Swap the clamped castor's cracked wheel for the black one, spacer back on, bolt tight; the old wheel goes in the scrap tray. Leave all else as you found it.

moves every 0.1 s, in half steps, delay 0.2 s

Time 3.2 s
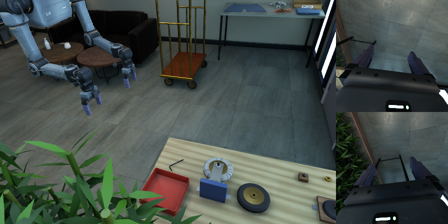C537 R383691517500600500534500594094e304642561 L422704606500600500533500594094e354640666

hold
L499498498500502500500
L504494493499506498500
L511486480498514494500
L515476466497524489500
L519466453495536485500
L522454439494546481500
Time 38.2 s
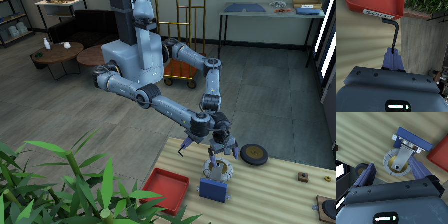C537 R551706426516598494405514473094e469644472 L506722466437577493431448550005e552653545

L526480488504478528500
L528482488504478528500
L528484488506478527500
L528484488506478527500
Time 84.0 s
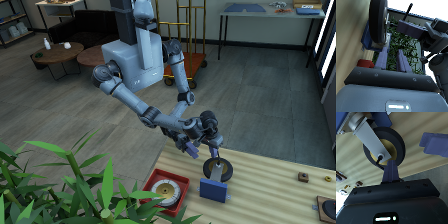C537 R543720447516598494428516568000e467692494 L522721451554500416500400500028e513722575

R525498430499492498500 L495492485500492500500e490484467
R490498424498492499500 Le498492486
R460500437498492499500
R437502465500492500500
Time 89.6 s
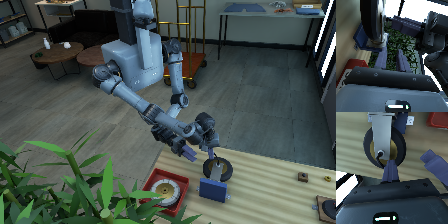C537 R540721446517598494402517508000e470688493 L519718443565500424500400501028e504717563

hold
hold
hold
R514500511e498504501
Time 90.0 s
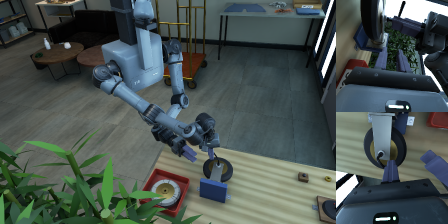C537 R540721446517598494402517508000e470688493 L519718444565500424500400501028e504717563

R530498518e498500492
R552498512500498500500
R565498499
R560500476500500500500
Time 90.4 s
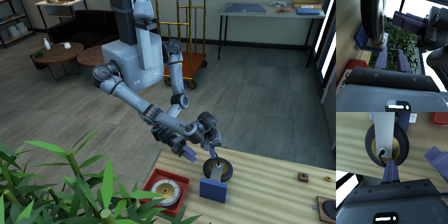C537 R543721448516598494402517508000e469688493 L519718444565500424500400501028e504717563

R549500454
R527500438
R504498430
R477498436
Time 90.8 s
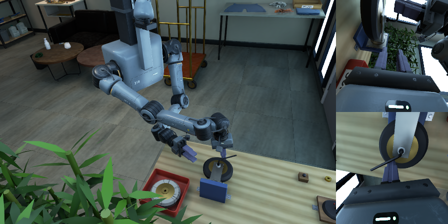C537 R555721444516599495402516507000e470672481 L519718444565500424500400501028e504717563

R457500448
R449502469
R451500490
R463500501
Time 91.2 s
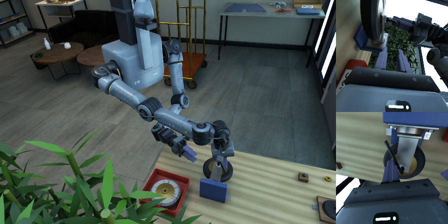C537 R551721430516599495402517507000e468665474 L519718443565500424500400501028e504717563

R476500503
R492492500
R503480495499498502540
R514466490498492501540
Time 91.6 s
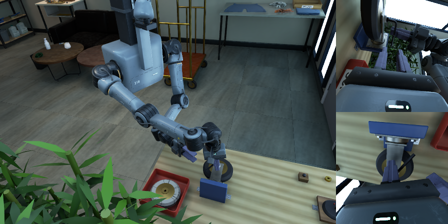C537 R543721429517598494402517507000e464673473 L519718444565500424500400501028e504717563

R517458487498484501540
R514454483496476501540
R509456481494470502540
R507460481494470502540
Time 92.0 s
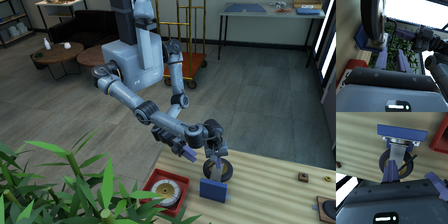C537 R545715427516598494401516501000e465666471 L519718444565500424500400501028e504717563

R506466484496474501540
R503474489496480501540
R502484493498488501540
R501494498500494500529
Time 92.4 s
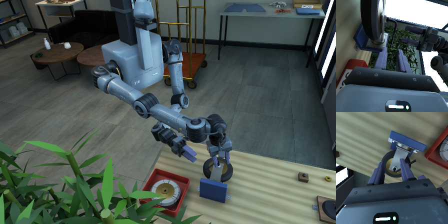C537 R547706423516598494403515479051e466654469 L519718443565500424500400501028e504717563

hold
hold
L509500489
L522500475500502500500
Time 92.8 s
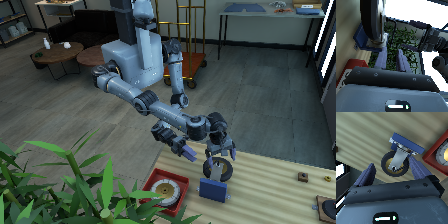C537 R547704422516598495405514473094e466652469 L519718444565500424500400501028e504717563

L534498461
L544498451502504499500
L542500452
L538500459
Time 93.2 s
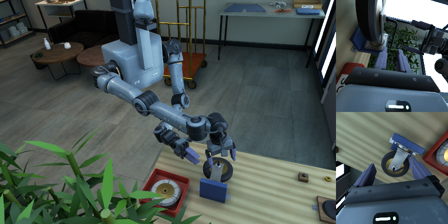C537 R547704422517598494405514473094e466652469 L524718439564500423500400501028e505715560

L529500464
L522500470
L516500478
L512500486501502502472
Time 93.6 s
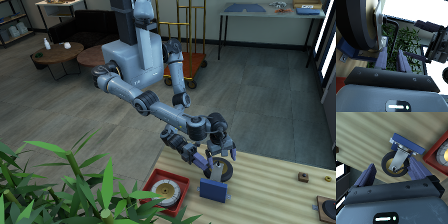C537 R547704422517598494405514473094e466652469 L532718429563500422500400500028e507710554

R500500500 L507498494
L504496499500500500500
L500498500
hold
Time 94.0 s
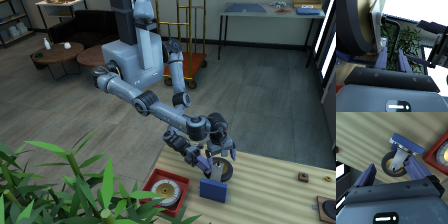C537 R547704422517598494405514473094e466652469 L535718425563501422500400500024e507708552

hold
hold
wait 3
L496500501500506500500
L493500506500512500500
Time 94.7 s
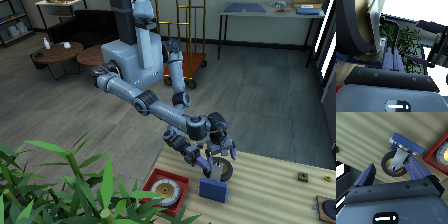C537 R547704422517598494405514473094e466652469 L535718426563500422500400500005e507708552

L490500509500522500500
L488500514498528501500
L486500517500532500500
L487502519500534500500
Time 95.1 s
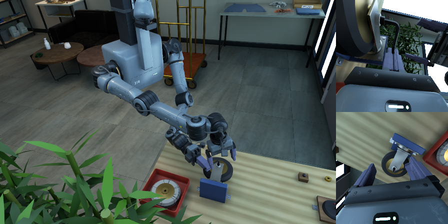C537 R547704422517598494405514473094e466652469 L534718427555500417500400499005e513711557

L487502520500536500500
L488502522500536500500
L490502522502532499500
L492502521502528499500e555486536
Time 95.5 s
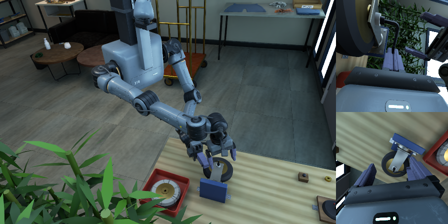C537 R547704422517598494405515473094e466652469 L531717430532500405500400500005e527714570

L494502523499526498500
L494502523499528498500
L495502525500528500500
L497502526500526500500
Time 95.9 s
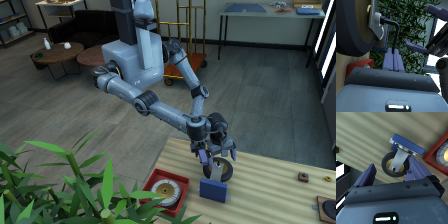C537 R547703422517598494405514473094e466652469 L530717434510500401500400500005e539712578

L499502525502526499500
L500502527502524499500
L501502523500518500500
L501502518500512500500
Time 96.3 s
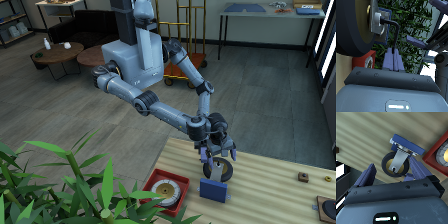C537 R547703422517598494405514473094e466652469 L529717438490500401500400500005e547708582

L501502516
hold
hold
hold
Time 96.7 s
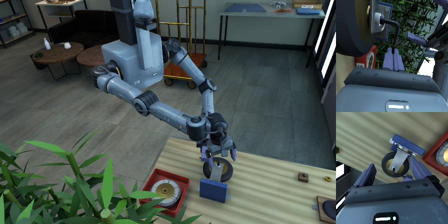C537 R547703422517598494405514473094e466652469 L529717439480500402501400500005e550705583

L501502510
L500502506500496500500
L501500502500494500500
L499496498500490500500
L501490496500490500500
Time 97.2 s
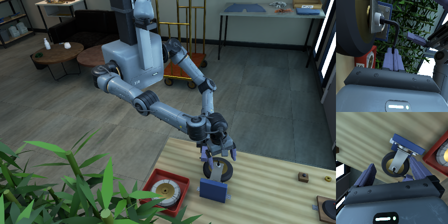C537 R547703422517598494405514473094e466652469 L529717439481500402501400500005e550705583

L499482496499494498500
L495476497500502494500
L490472501500508487500
L490488503503516482500
